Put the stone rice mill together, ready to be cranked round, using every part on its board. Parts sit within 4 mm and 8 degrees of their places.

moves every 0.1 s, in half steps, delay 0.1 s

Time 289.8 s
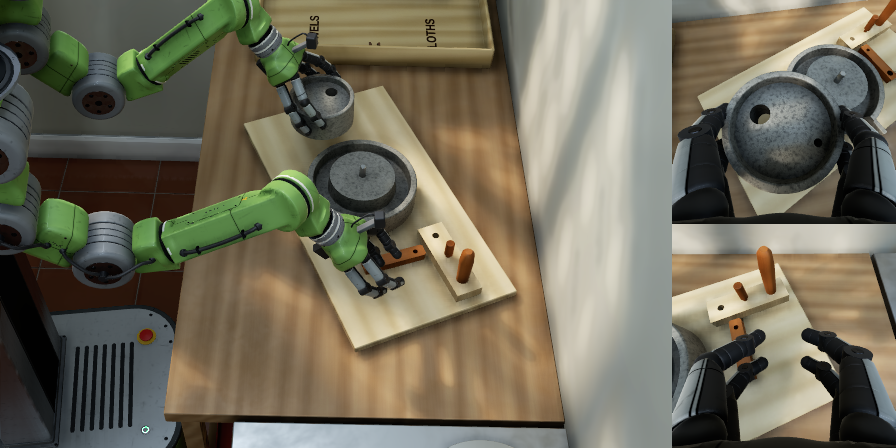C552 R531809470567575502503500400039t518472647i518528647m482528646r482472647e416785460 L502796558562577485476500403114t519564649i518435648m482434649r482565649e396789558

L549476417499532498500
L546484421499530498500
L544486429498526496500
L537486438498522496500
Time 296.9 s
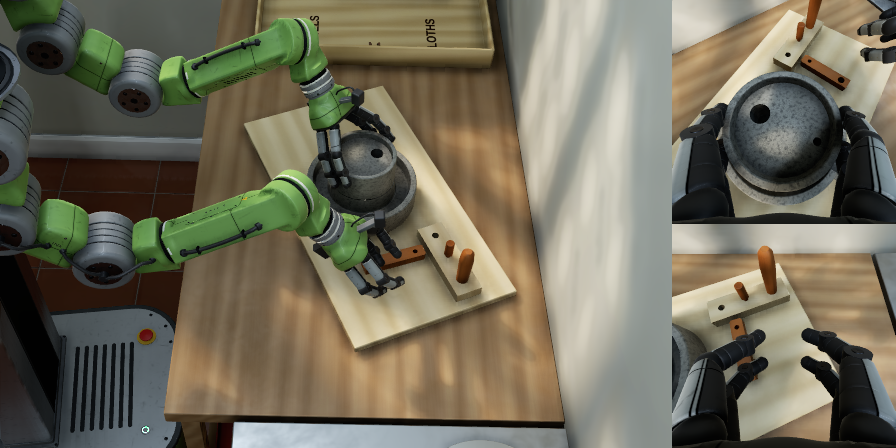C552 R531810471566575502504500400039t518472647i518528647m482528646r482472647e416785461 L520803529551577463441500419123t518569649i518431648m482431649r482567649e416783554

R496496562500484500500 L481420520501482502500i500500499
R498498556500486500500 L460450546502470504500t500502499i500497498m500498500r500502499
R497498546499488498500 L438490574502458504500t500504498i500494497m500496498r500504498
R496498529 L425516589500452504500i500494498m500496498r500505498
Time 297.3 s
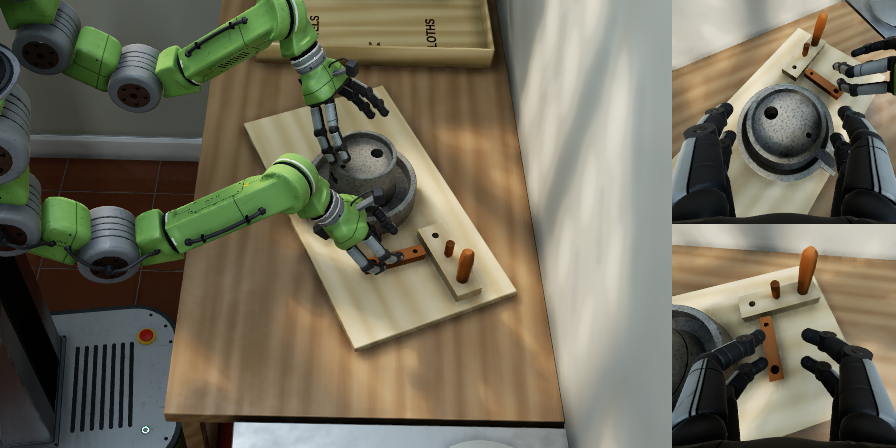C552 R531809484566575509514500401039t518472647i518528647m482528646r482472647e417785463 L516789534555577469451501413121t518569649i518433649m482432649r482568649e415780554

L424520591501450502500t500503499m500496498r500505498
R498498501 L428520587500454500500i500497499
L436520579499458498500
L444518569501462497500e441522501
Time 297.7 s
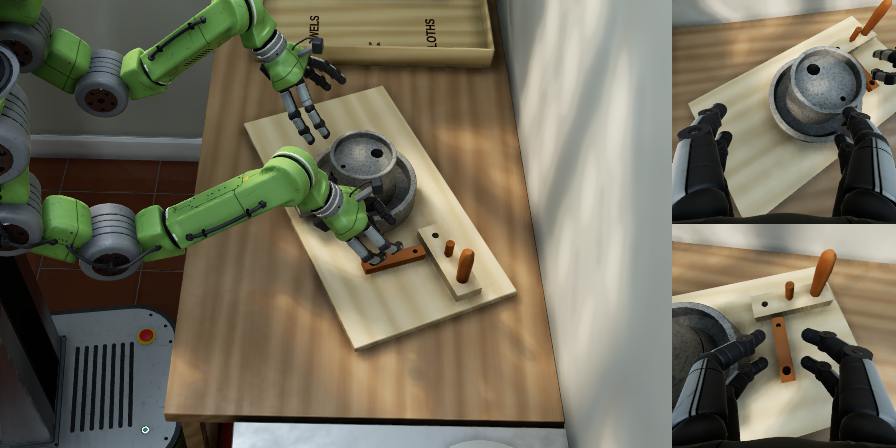C552 R530809487566574511517499401039t518472647i518528647m482528646r482472647e417785464 L501793553562578489483500401126t518574647i518427647m482427647r482573647e398786556

L452516558501468497500
L460512547501474497500
L467508538501480497500
L478506524501488497500
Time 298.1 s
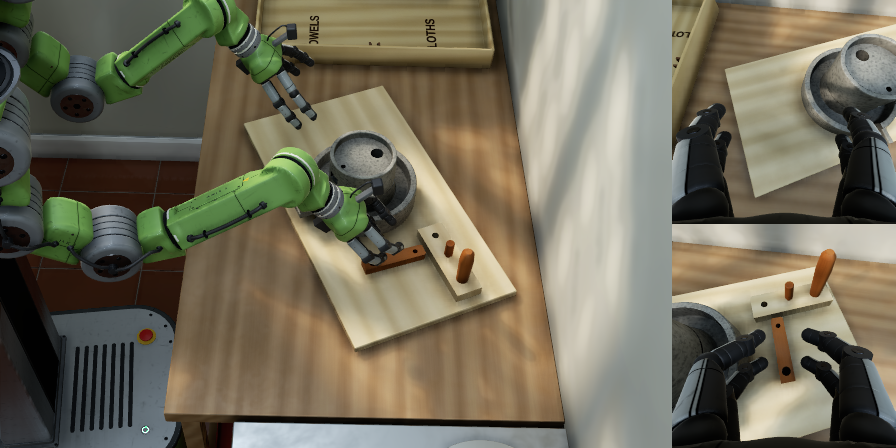C552 R531809487566574511517499401039t518472647i518528647m482528646r482472647e417786464 L491796566564576504507499400126t518574647i518426647m482427647r482573647e386789556

hold
L498500501500498500500
hold
hold
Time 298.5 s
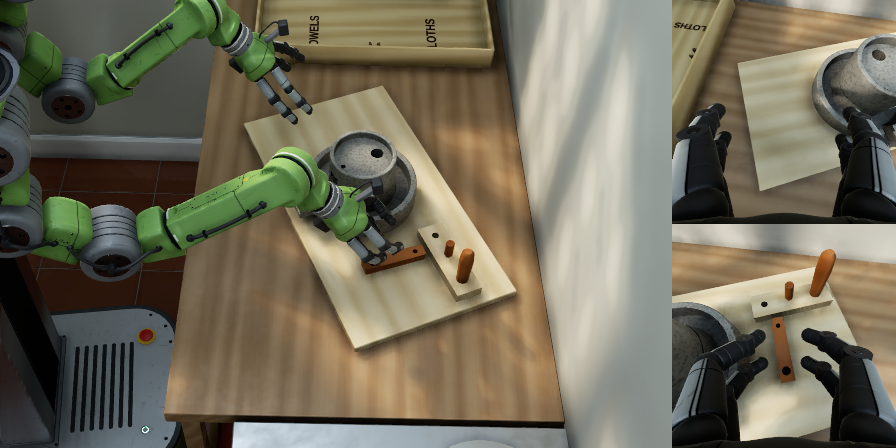C552 R531809487566574511517499401039t518472647i518528647m482528646r482472647e417786464 L489797569565576507512499401126t518574647i518426647m482427647r482573647e383790556

hold
hold
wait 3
R498522496502494499500
R496544495502492499500
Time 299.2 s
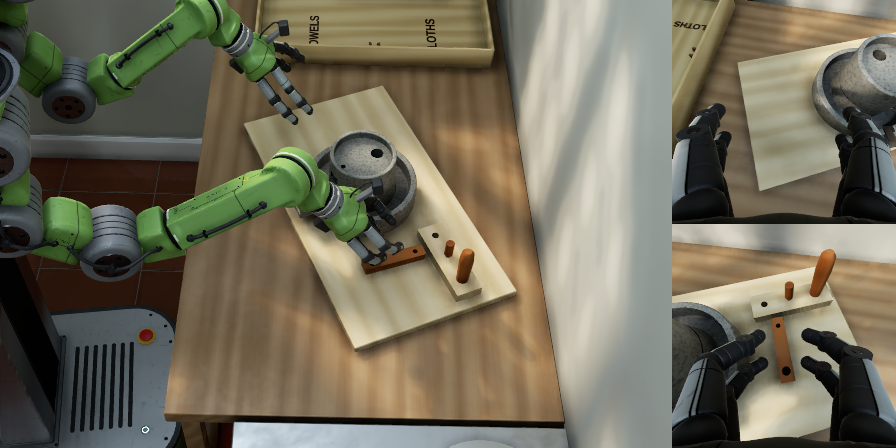C552 R531809487566574511517499401039t518472647i518528647m482528646r482472647e417786464 L489797569565576507512499401126t518574647i518426647m482427647r482573647e383790556

R494552496500494500500
R496544500
R497536499
R497528499
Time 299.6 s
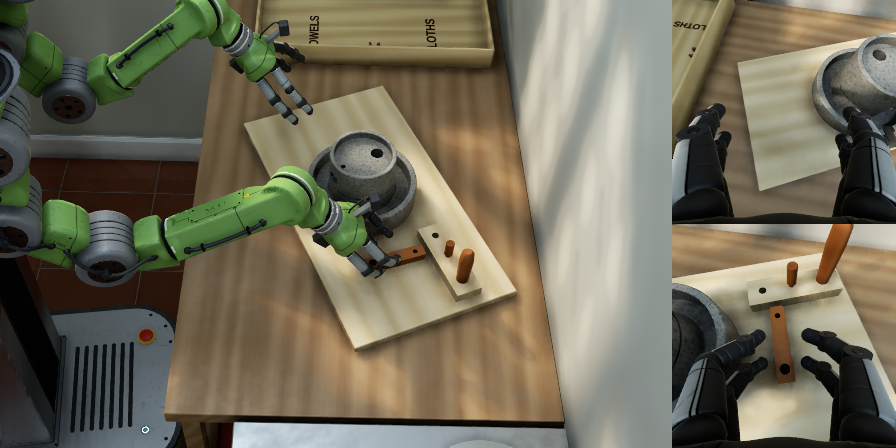C552 R530819487565574514521500402039t518472647i518528647m482528646r482472647e415788463 L489797569565576507512499401126t518574647i518426647m482427647r482573647e383790556

R498514501
R498504501
hold
hold
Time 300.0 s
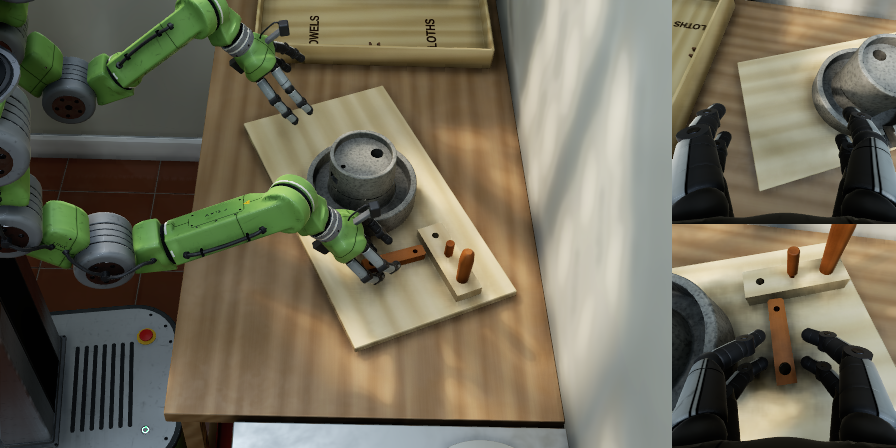C552 R530823487566574514521500402039t518472647i518528647m482528646r482472647e414789463 L489797569565576507512499401126t518574647i518426647m482427647r482573647e383790556

Rm500490501r500510501
hold
Rm500490500r500511500
Rm500493499r500507499
Rm500494499r500506499
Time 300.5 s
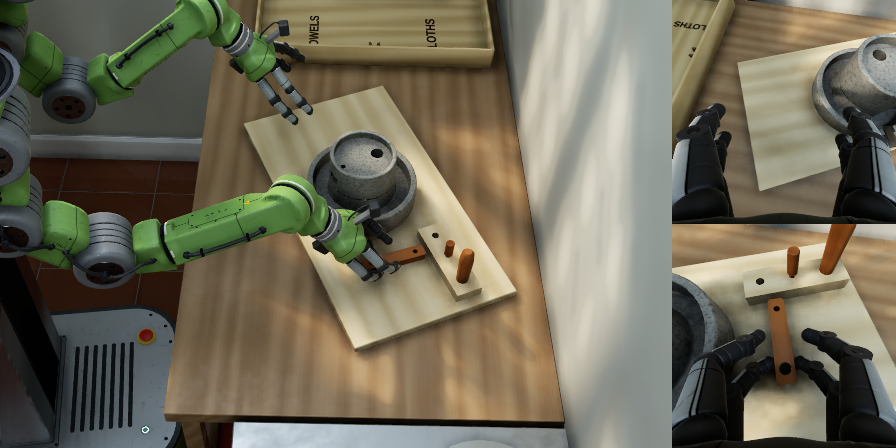C552 R530823487566574514521500402039t518472647i518528647m482519647r482481647e414789463 L489797569565576507512499401126t518574647i518426647m482427647r482573647e383790556

Rm500490499r500509498
Rm500487498r500512497
Rm500486497r500515496
Rm500484494r500516494
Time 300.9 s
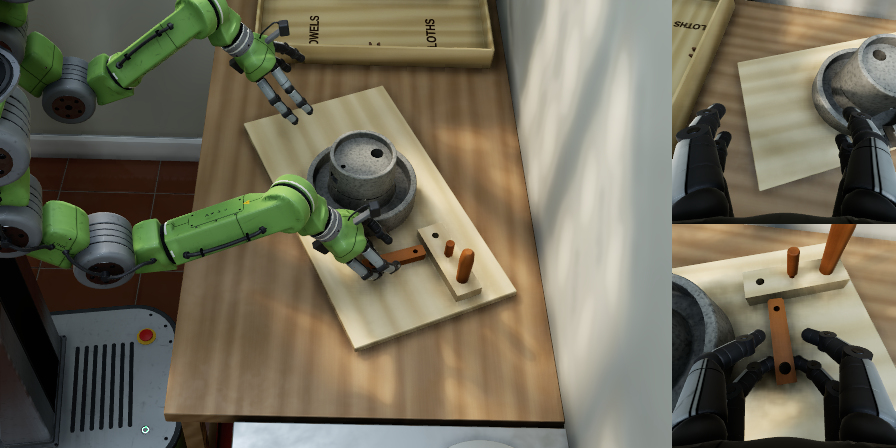C552 R530823487566574514521500402039t518472647i518528647m482517648r482482648e414789463 L489797569565576507512499401126t518574647i518426647m482427647r482573647e383790556

Rr500517494
hold
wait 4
R500500500
hold
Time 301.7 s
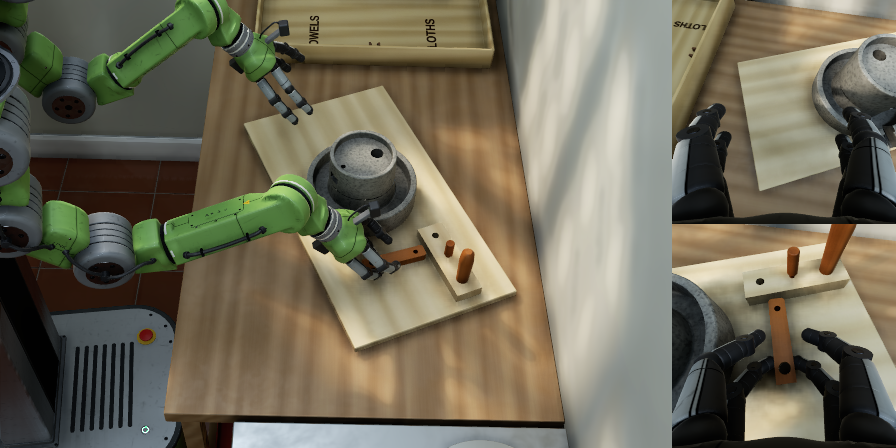C552 R530823487566574514521500402039t518472647i518528647m482517648r482482648e414789463 L489797569565576507512499401126t518574647i518426647m482427647r482573647e383790556

hold
R497500499
R497496499
R497472499501498502500
R500442500500496504500
R500414500498496505500
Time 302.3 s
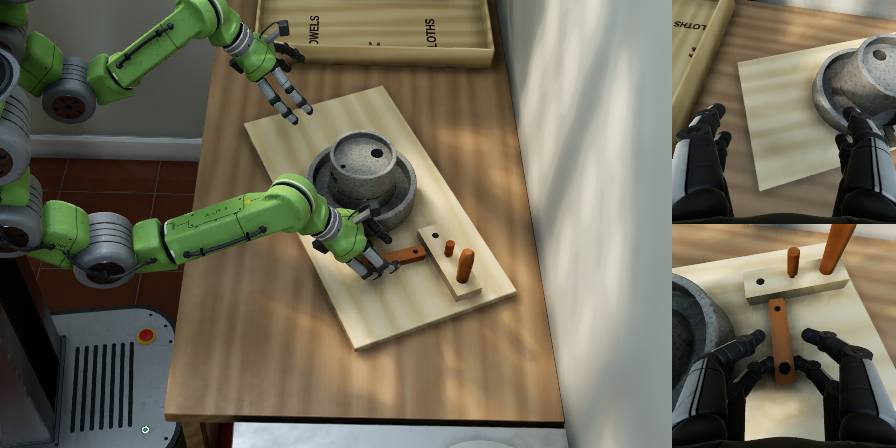C552 R530821487565575514521500402039t518472647i518528647m482517648r482482648e415788463 L489797569565576507512499401126t518574647i518426647m482427647r482573647e383790556

R499400498497496508500
R499384498496494511500
R496376502496492511500
R479380512496492511500
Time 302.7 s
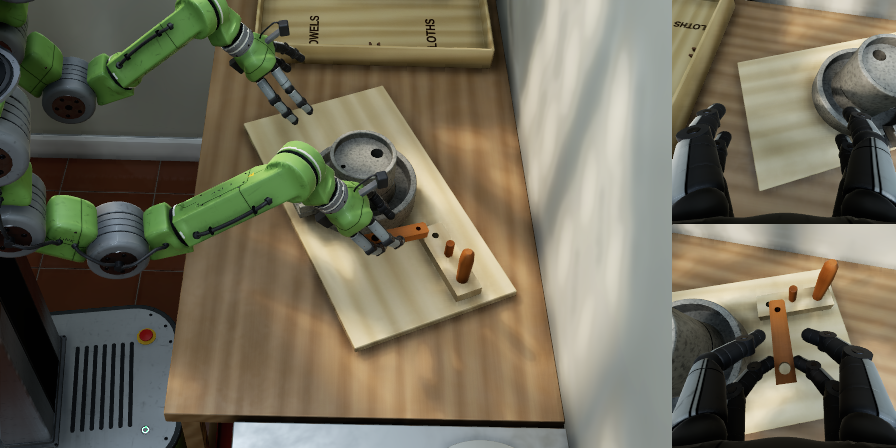C552 R530801487560578515525500403039t518472647i518528647m482517648r482482648e422782464 L489797569565576507512499401126t518574647i518426647m482427647r482573647e383790556

R457392522496492511500
R429420538494492512500
R406452553494492512500
R393480559494494512500
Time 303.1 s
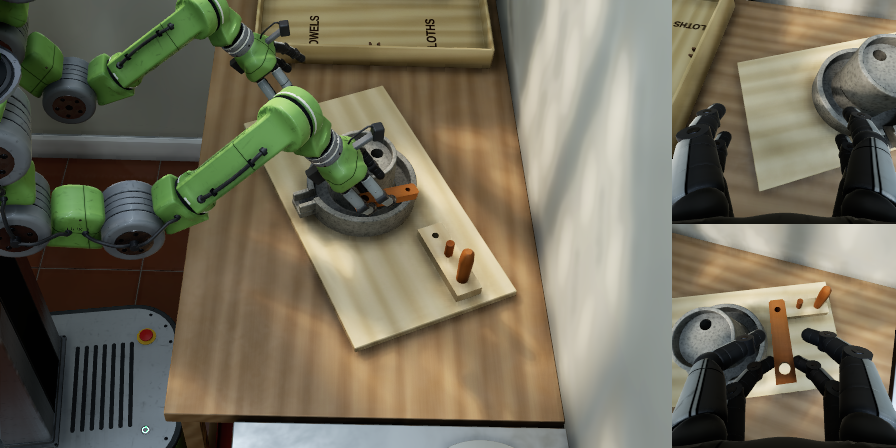C552 R522780491554583516530499405039t518472647i518528647m482517648r482482648e427772466 L489797569565576507512499401126t518574647i518426647m482427647r482573647e383790556

R391494560496494511500
R395510559496492511500
R405526552496492511500
R428550539496494511500
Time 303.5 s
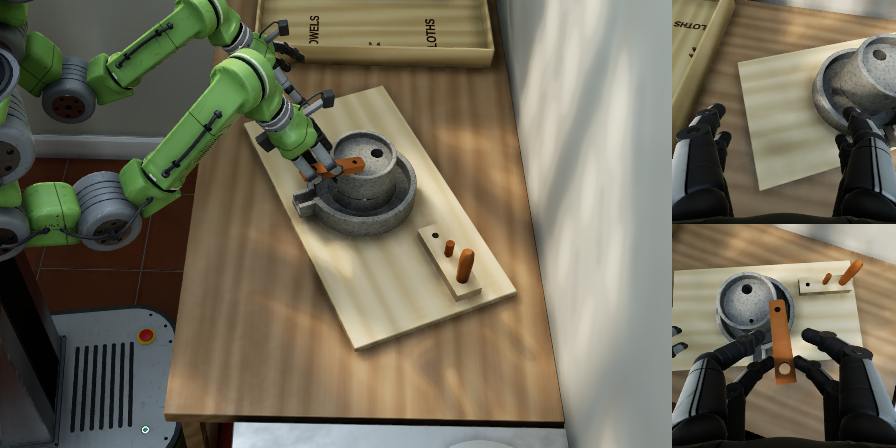C552 R500778504547587516535498406039t518472647i518528647m482517648r482482648e416772469 L489797569565576507512499401126t518574647i518426647m482427647r482573647e383790556

R454566524495494509500
R476570514496496506500
R489562505498496505500
R496550500
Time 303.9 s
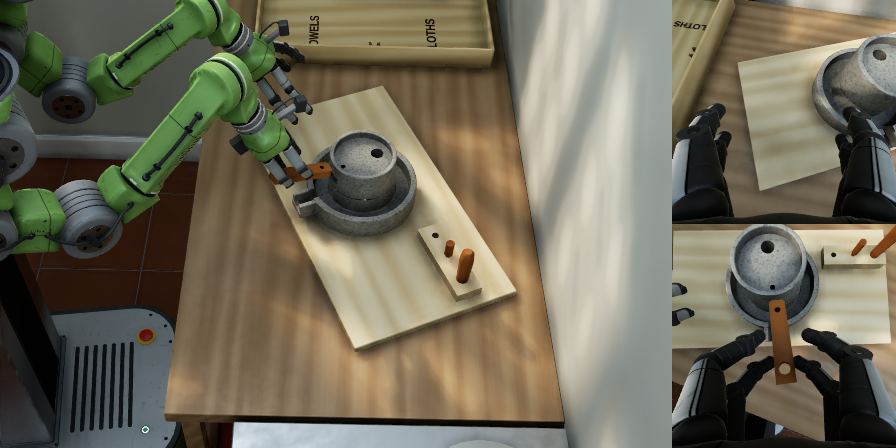C552 R489790510542590515539497408039t518472647i518528647m482517648r482482648e408777468 L489797569565576507512499401126t518574647i518426647m482427647r482573647e384790556

R497536499
R497520499
hold
L497498499
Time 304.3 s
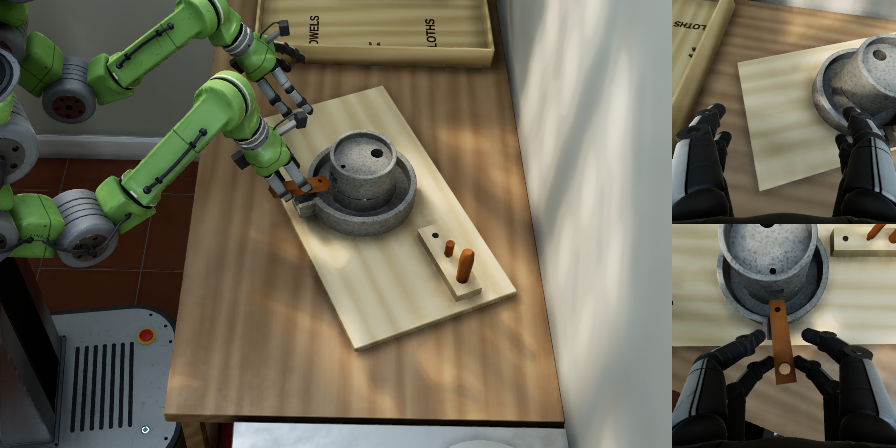C552 R489799510540590515540497408039t518472647i518528647m482517648r482482648e406780467 L489797569565576507512499401126t518574647i518426647m482427647r482573647e384790556

hold
hold
R502496504501502497500
R508494507500502496500
R510496506500502496500
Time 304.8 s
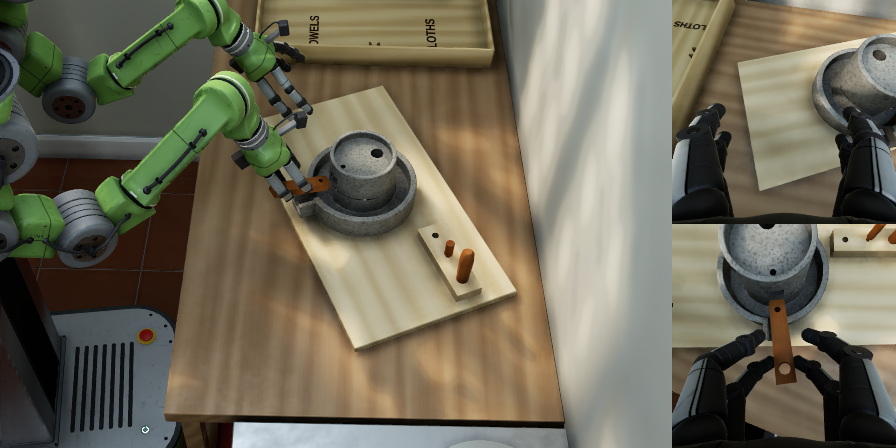C552 R489798511541590515539497408039t518472647i518528647m482517648r482482648e406781467 L489797569565576507512499401126t518574647i518426647m482427647r482573647e384790556

R509498505
R506498504
R504494503
R501492502
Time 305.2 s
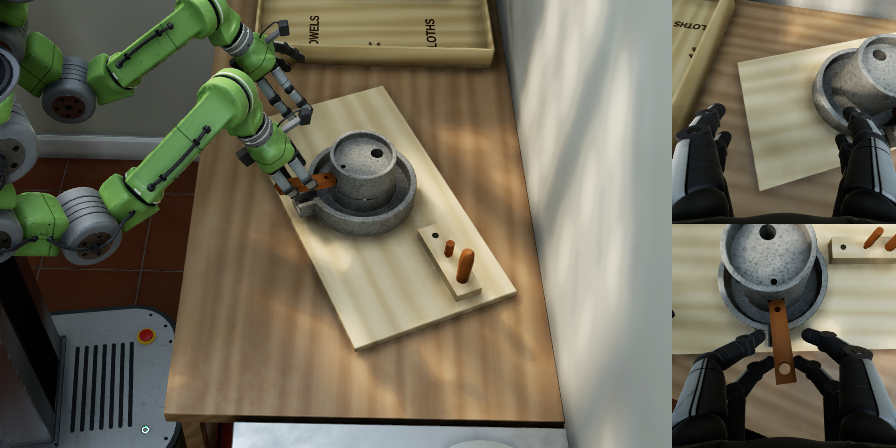C552 R491798512542589515539497408039t518472647i518528647m482517648r482482648e407780468 L489797569565576507512499401126t518574647i518426647m482427647r482573647e384790556

R500490500
R502492499501500497500
R502498499502500495500
R497510499507500488500
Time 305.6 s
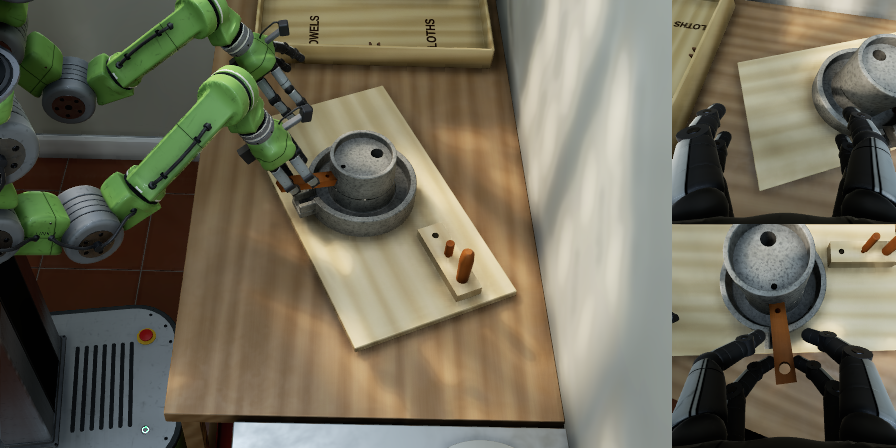C552 R492796512543589515539497408039t518472647i518528647m482517648r482482648e408780469 L489797569565576507512499401126t518574647i518426647m482427647r482573647e383790556

R494518496512500479500
R491524495515500475500
R495524498514500473500e440526462
R500520500512500479500
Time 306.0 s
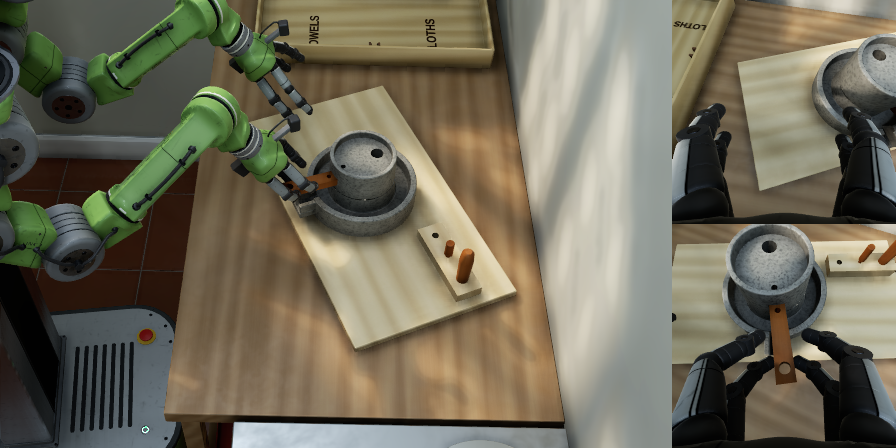C552 R492800512556580522538499408039t518472647i518528647m482517648r482482648e400786464 L489797569565576507512499401126t518574647i518426647m482427647r482573647e383790556

R504514505510500484500
R512510507507500488500
R519506511505500491500
R521502512
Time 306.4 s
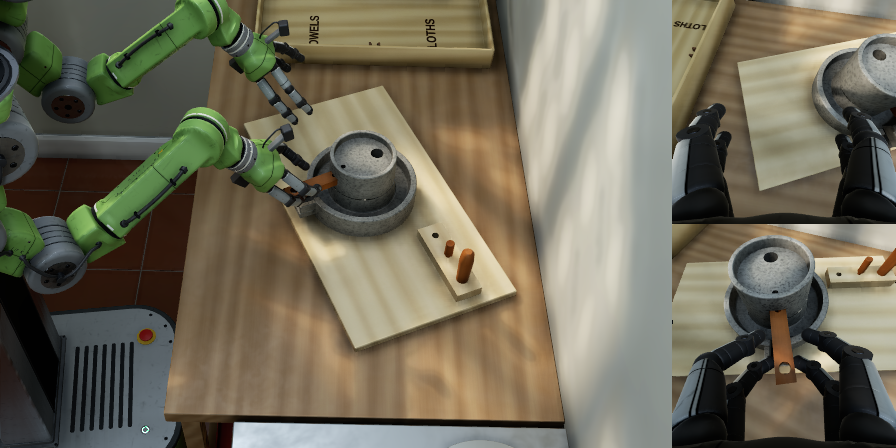C552 R494803513564572527538500408039t518472647i518528647m482517648r482482648e393789460 L489797569565576507512499401126t518574647i518426647m482427647r482573647e383790556

R521500512
R512498507
hold
hold
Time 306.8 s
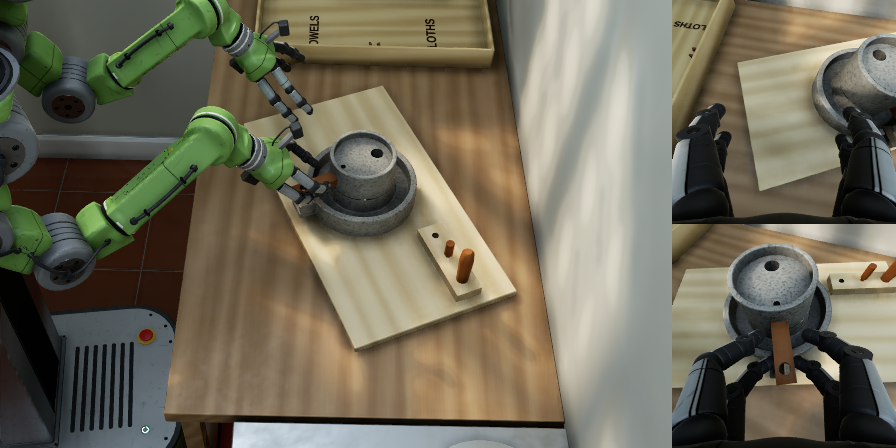C552 R498804515564572527538500408039t518472647i518528647m482517648r482482648e396789462 L489797569565576507512499401126t518574647i518426647m482427647r482573647e383790556

R500498500t500498500i500502500m500511500r500489500
Rm500509499r500490500
Rm500509499r500490499
Rm500511499r500490499
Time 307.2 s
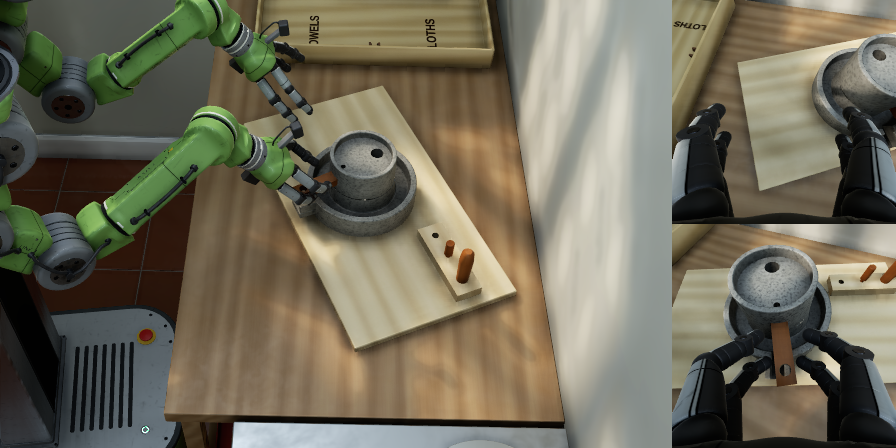C552 R498803515565571527538500408042t518471647i518529647m482524647r482475648e397789462 L489797569565576507512499401126t518574647i518426647m482427647r482573647e383790556

Rm500506500r500496500
Rm500503500r500498500
Rm500499500r500501500
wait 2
R501472497500502500500m500500499r500500499
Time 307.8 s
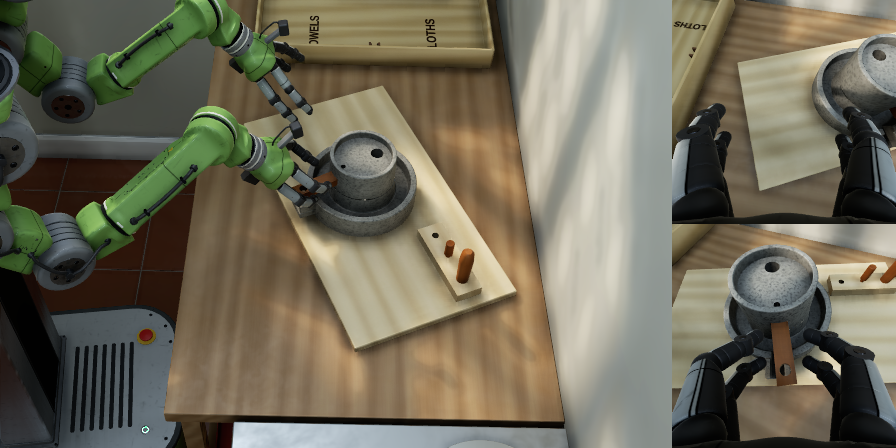C552 R498803515565571527538500408043t518470647i518530647m482530647r482470647e396789462 L489797569565576507512499401126t518574647i518426647m482427647r482573647e383790556

R509446496500506500500
R533436486498512501500m500501500
R563444475498516501500
R589462464500520500500
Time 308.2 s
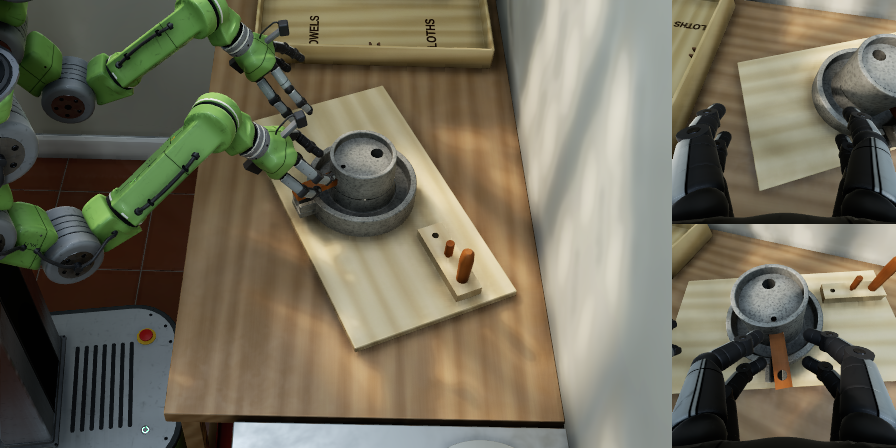C552 R501795514566571524534500406043t518470647i518530647m482530646r482470646e401786465 L489797569565576507512499401126t518574647i518426647m482427647r482573647e383790556

R606478459500524500500
R612490456500524500500
R612494456500524500500
R610498457499524498500
